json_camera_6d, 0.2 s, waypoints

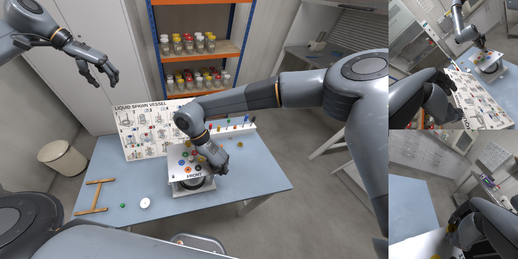R 77 134 509, 1 69 72, 79 44 -43, 19, tips 17 29 123, 25 64 124, 6 65 124, -13 42 57. L -330 -170 501, 0 67 74, -99 12 -10, 40, tips 16 -18 123, 26 -75 125, 6 -75 125, -13 -40 67. Base. Head 10 48. Camera 670, 0 -67 -74
{"right": {"position": [0.077, 0.134, 0.509], "rotation": [0.617, -0.574, 0.539, 0.787, 0.443, -0.430], "gripper": 0.019, "thumb": [0.017, 0.029, 0.123], "index": [0.025, 0.064, 0.124], "middle": [0.006, 0.065, 0.124], "ring": [-0.013, 0.042, 0.057]}, "left": {"position": [-0.330, -0.170, 0.501], "rotation": [0.159, 0.732, -0.662, -0.987, 0.121, -0.104], "gripper": 0.040, "thumb": [0.016, -0.018, 0.123], "index": [0.026, -0.075, 0.125], "middle": [0.006, -0.075, 0.125], "ring": [-0.013, -0.040, 0.067]}, "base": [0.000, 0.000, 0.000], "head": [0.179, 0.839]}

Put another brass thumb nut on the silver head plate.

{"right": {"position": [0.077, 0.137, 0.507], "rotation": [0.918, -0.282, 0.280, 0.398, 0.664, -0.633], "gripper": 0.004, "thumb": [0.021, 0.059, 0.111], "index": [0.024, 0.049, 0.119], "middle": [0.006, 0.050, 0.117], "ring": [-0.013, 0.041, 0.057]}, "left": {"position": [-0.329, -0.170, 0.499], "rotation": [0.159, 0.733, -0.661, -0.987, 0.121, -0.104], "gripper": 0.040, "thumb": [0.017, -0.018, 0.123], "index": [0.026, -0.075, 0.125], "middle": [0.006, -0.075, 0.125], "ring": [-0.013, -0.040, 0.067]}, "base": [0.000, 0.000, 0.000], "head": [0.179, 0.839]}
